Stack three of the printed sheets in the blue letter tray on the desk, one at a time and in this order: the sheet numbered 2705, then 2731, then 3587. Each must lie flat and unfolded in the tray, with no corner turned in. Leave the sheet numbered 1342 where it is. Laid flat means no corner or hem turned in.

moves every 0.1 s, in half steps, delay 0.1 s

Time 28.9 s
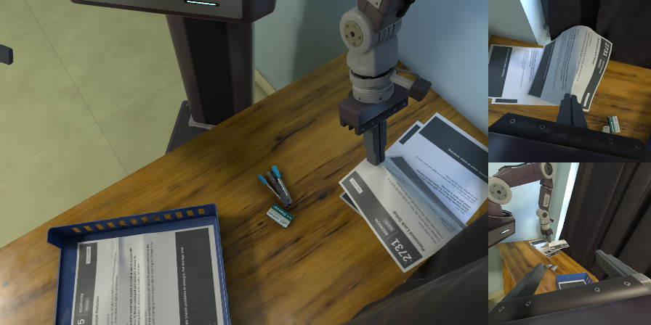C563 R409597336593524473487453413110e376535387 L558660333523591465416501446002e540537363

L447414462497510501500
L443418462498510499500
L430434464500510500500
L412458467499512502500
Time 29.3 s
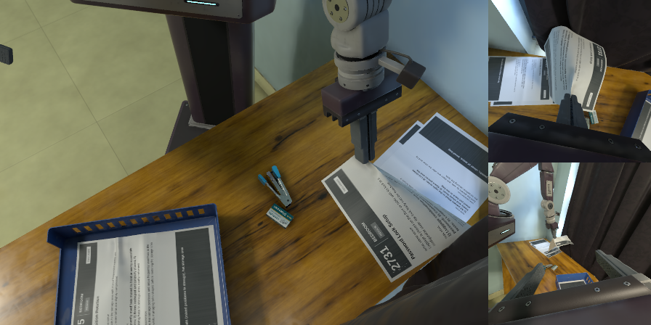C563 R409597336593523473487453413110e376535387 L547643326521590463413501451002e525523371

L401478469499514502500
L396488472497514501500
L393492473497516501500
L392492475499516502500
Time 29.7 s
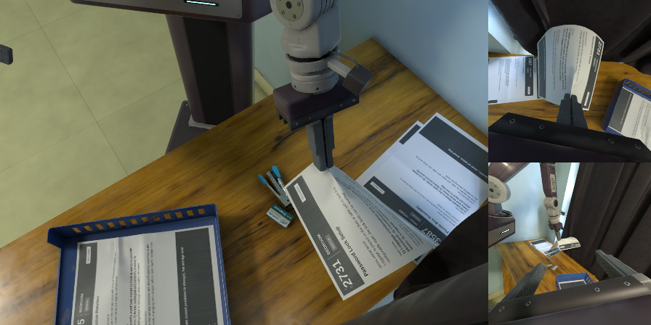C563 R409597336593524473487453413110e376535387 L530639320519590462409501458002e513519372

L398492477499514502500
L411494481499512502500
L432494484499510502500
L449496488
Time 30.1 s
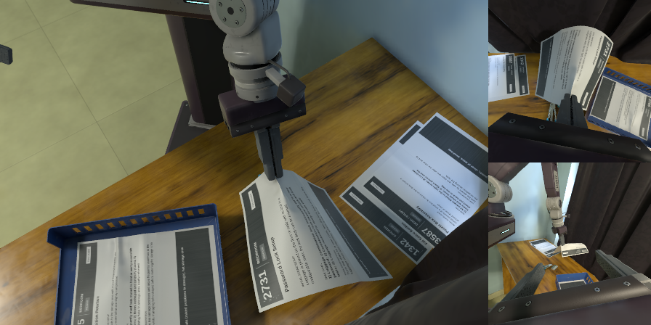C563 R409597336593523473487453413110e376535387 L507638316515590460405501468002e502519371

L469496492499504502500
L486498498
hold
hold
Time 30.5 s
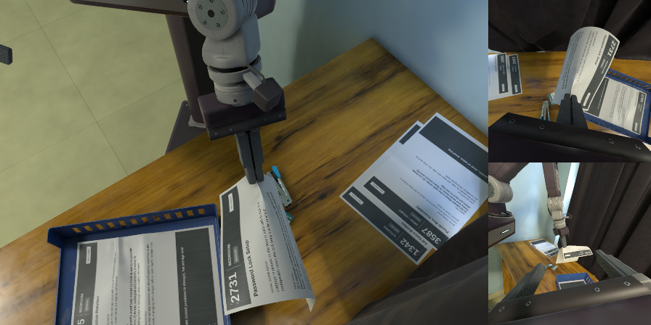C563 R409597336593523473487453413110e376535387 L501638314513590459405500470002e499520371

hold
hold
hold
L504500501
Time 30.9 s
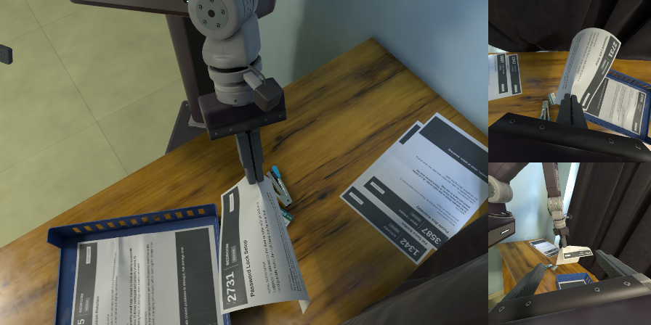C563 R409597336593523473487453413110e376535387 L502638314513590459405500470002e499520371

hold
hold
hold
L501498503
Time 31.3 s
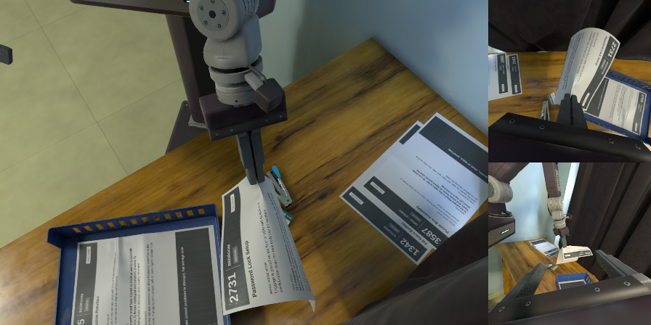C563 R409597336593523473487453413110e376535387 L502638314513590459405500470002e499520371

hold
hold
hold
hold
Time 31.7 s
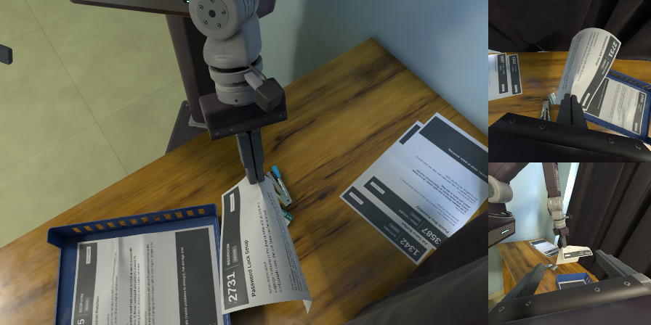C563 R409597336593523473487453413110e376535387 L502638314513590459405500470002e499520371

hold
hold
hold
L480500498498504499500
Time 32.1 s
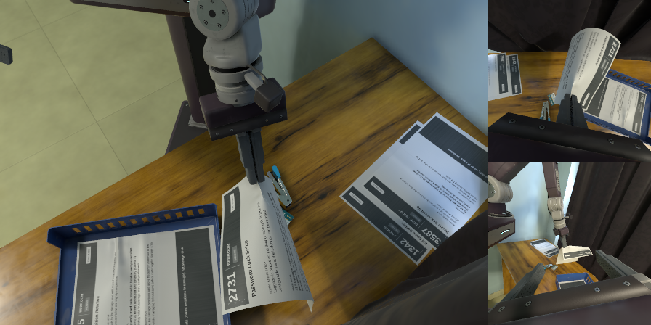C563 R409597336593523473487453413110e376535387 L502638314513590459405500470002e499520371

L454502493498508499500
L427502491498510499500
L411502488496512501500
L398506483496514501500
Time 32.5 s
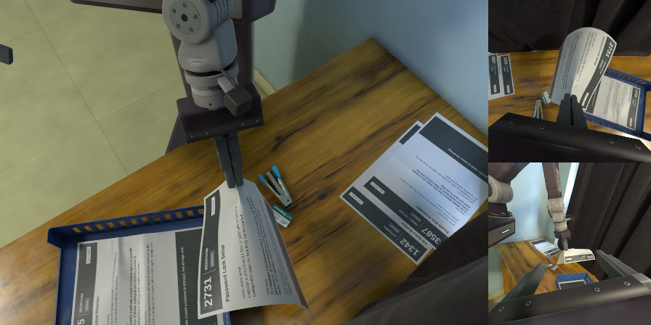C563 R409597336593524473487453413110e376535387 L491639312512590458403501475002e494521370

L392514483496514501500
L396530485496510501500
L402544485
L406556486497502503500
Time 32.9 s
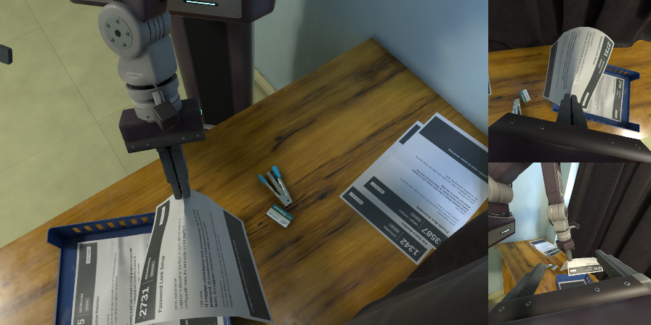C563 R409597336593524473487453413110e376535387 L472642310509589455402501482002e482527368

L410562485
L416568487503502503500
L420570486508502502500
L422572487511502504500
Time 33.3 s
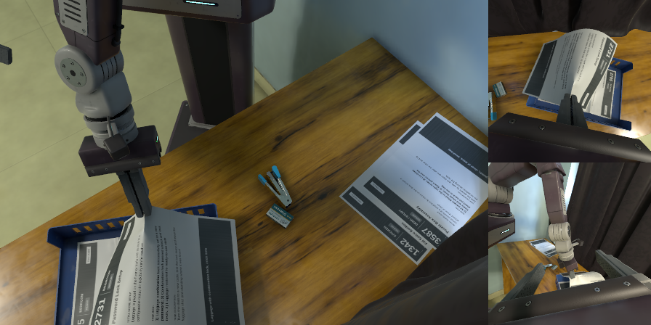C563 R409597336593524473487453413110e376535387 L451658306509589456402501482002e468541363

L427574486513500506500
L434574489513500506500
L444574490511502506500
L454574491511502506500
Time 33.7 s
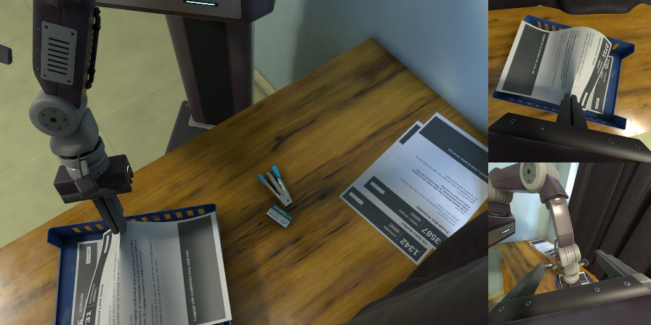C563 R409597336593524473487453413110e376535387 L438671304508593463402501482002e460559359

L465572493509502505500
L478564495
L489554496501500503500
L494544498
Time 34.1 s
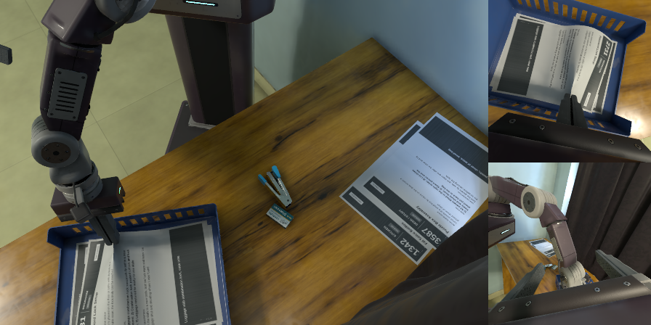C563 R409597336593524473487453413110e376535387 L430686303506595470401500483002e458578358

L498538499
L500528500
L502520501
L502512501
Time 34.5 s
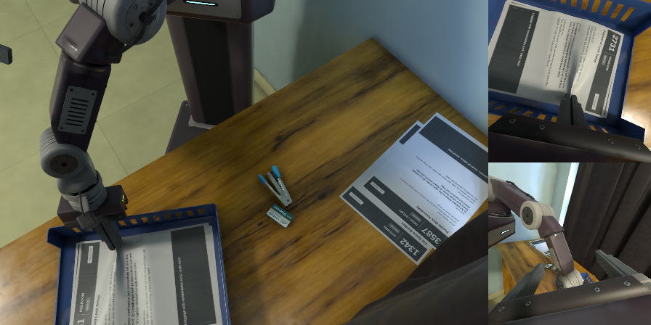C563 R409597336593523473487453413110e376535387 L428695303505595470402500483002e458588358

L502508501
L504504501
hold
hold
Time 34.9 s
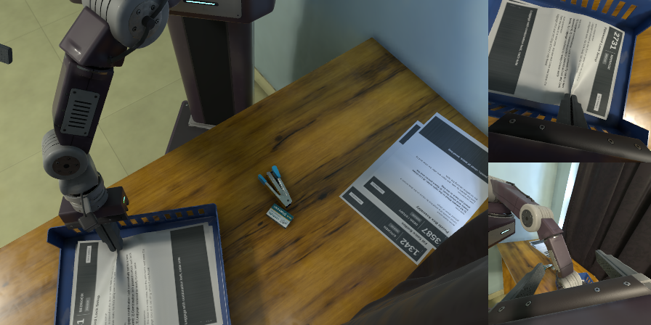C563 R409597337593523473487453413110e376535387 L428696302505595469402500483002e458590358

hold
L504502501500500500525
hold
hold
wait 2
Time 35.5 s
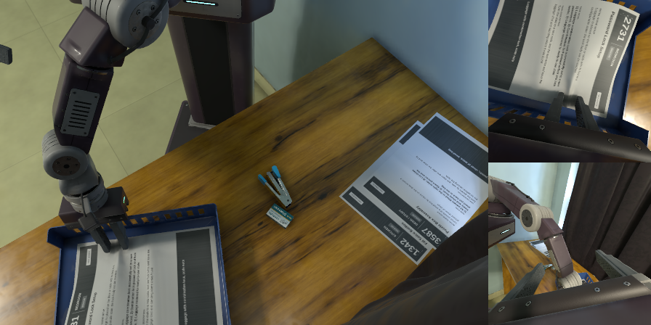C563 R409597336593523473487453413110e376535387 L428696302505595469401500483026e458590358

hold
hold
hold
hold
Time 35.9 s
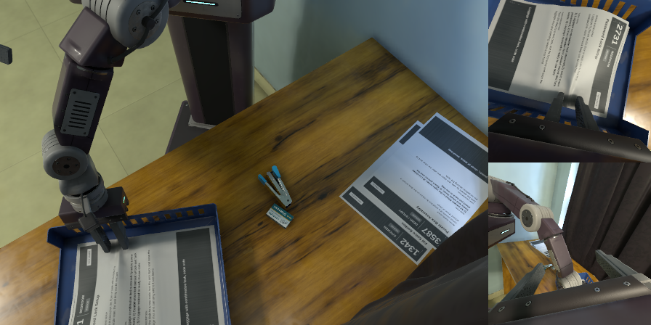C563 R409597336593523473487453413110e376535387 L428696302505595469401500483026e458590358

hold
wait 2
L503478503
L503454503
L502426501500500500500
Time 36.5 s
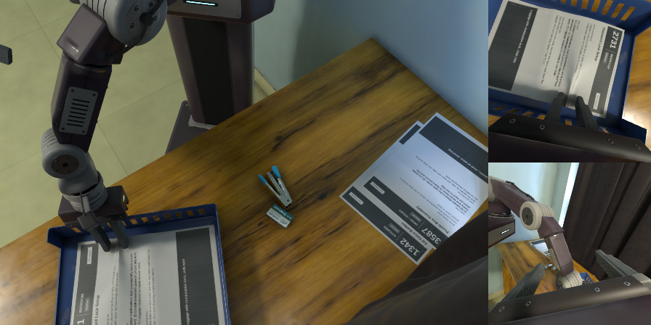C563 R409597336593523473487453413110e376535387 L428695303505595470401500483027e458588358

L510414501
L534410505499496497500
L562420510495492496500
L589438512492490498500
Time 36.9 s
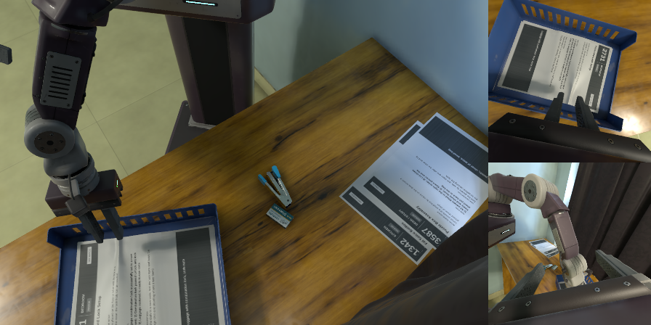C563 R409597336594523473487453413110e376535387 L431679303505595469402500482027e458570358

L605454513491488497500
L613462514491486495500
L613464514491486495500
L613466516491486497500
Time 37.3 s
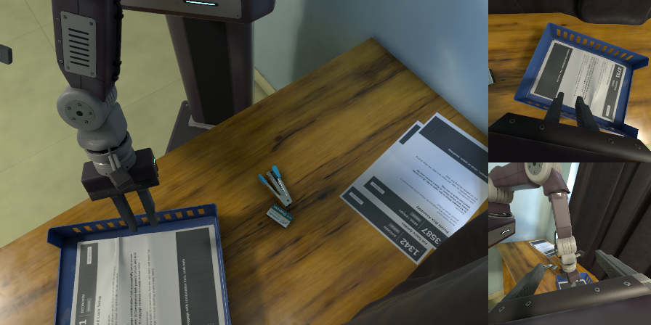C563 R409597336593523473487453413110e376535387 L450669305509593463403500475027e466552358

L612468518491488497500
L614470519491488495500
L615474521493486496500
L616484525496486499500
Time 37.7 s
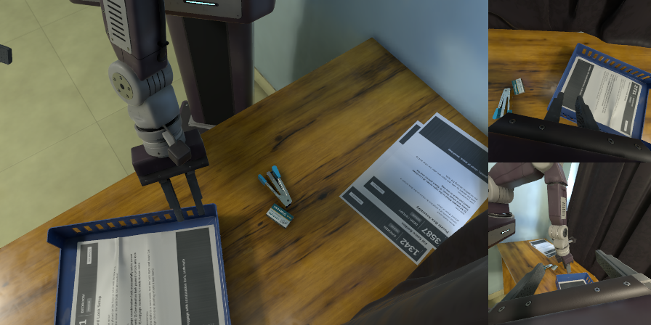C563 R409597336593523473487453413110e376535387 L475661308515590458406500466027e475542358

L615492527500488500500
L615498529503488499500
L614500531504488499500
L613500533504488501500
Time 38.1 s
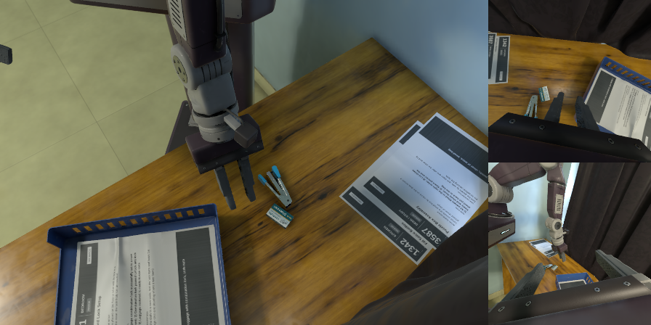C563 R409597336593523473487453413110e376535387 L498660314518590460409499458027e488537356

L611500532502488501500
L611500532503488499500
L611502532503488499500
L610508536503488499500
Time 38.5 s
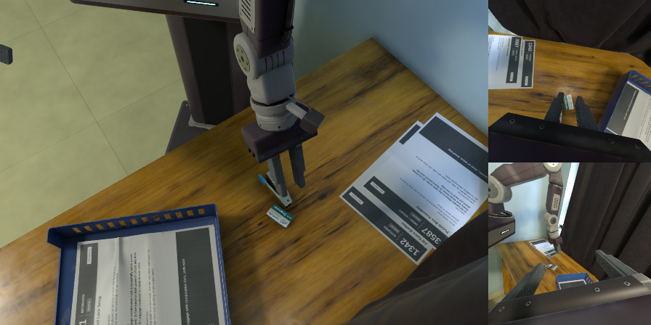C563 R409597336593523473487453413110e376535387 L521660320520591463413499451027e505535354

L606516541501488498500
L603524544501488498500
L603528546499486497500
L602530548499486497500
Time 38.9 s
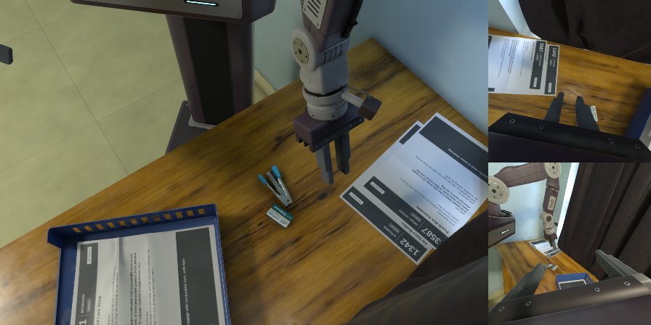C563 R409597336593523473487453413110e376535387 L543664328522591466417499444027e524537355

L600530548499486497500
L600530548499486497500
L600530548499486497500
L593540550501488498500
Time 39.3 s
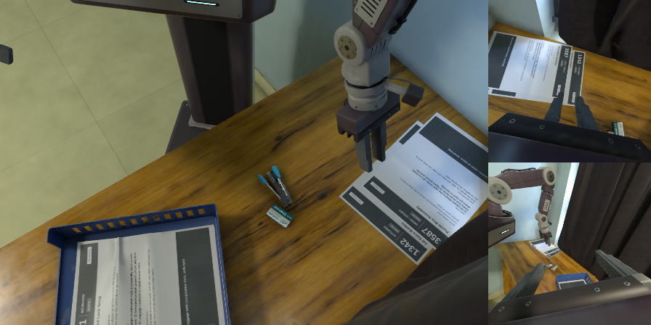C563 R409597336593524473487453413110e376535387 L563670338526591467423499437027e543544360

L583554548501492496500
L564572542
L545582536501496498500
L526574523
